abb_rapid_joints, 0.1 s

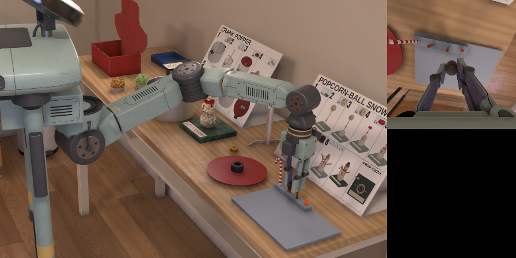R joints -15 110 90 75 71 95 -81, 772 -237 94, 1 0 -100, 36 -93 0, 23. Torso joints 618. Base. Camera 25 -1491 914, 30 85 -42, 95 -32 4
MoveAbsJ [-15.3,109.9,90.4,74.6,71.2,94.7,-81.0], vmax, fine, tool0;
g_MoveTo 23.4;
Set_torso [617.6];
Set_base [0.0,0.0,0.0];

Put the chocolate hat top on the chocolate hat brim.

MoveAbsJ [-23.0,112.2,87.3,79.8,68.7,96.5,-79.6], vmax, fine, tool0;
g_MoveTo 0.0;
